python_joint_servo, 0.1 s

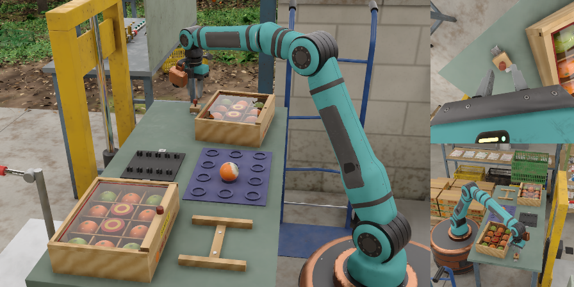R joints 30 26 74 0 79 -105, 796 -432 876, 0 0 -100, -96 27 0, 37. Base. Camera 225 1265 1570, 25 -85 -46, -96 -27 -2
arm.servo_j([0.531, 0.451, 1.295, 0.001, 1.387, -1.832])
arm.gripper.move(0.037)
base.move(0.000, 0.000, 0.000)

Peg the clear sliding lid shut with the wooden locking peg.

arm.servo_j([0.531, 0.453, 1.304, 0.001, 1.375, -1.833])
